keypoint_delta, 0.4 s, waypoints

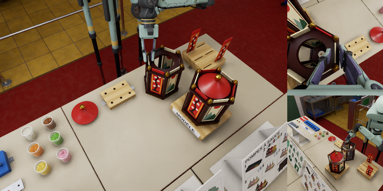R 36 679 667, 4 85 -52, -100 -1 -8, 24. Base. Camera 902, 1 84 55, 100 -2 0

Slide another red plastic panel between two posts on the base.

R501483501 B500500500
